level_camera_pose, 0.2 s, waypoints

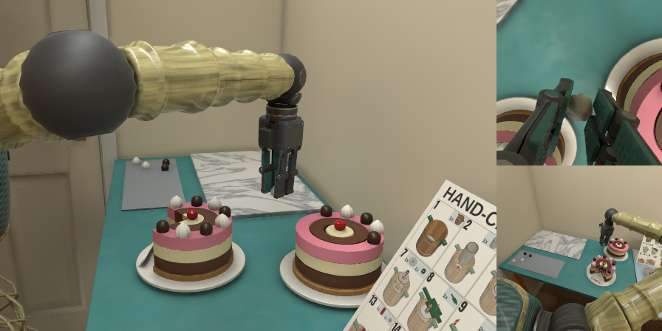R 69 342 891, -1 100 1, 69 1 -73, 24. Camera 481, 1 32 95, 100 -2 0
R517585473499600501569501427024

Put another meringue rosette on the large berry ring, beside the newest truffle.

R526583464499600500567501426022
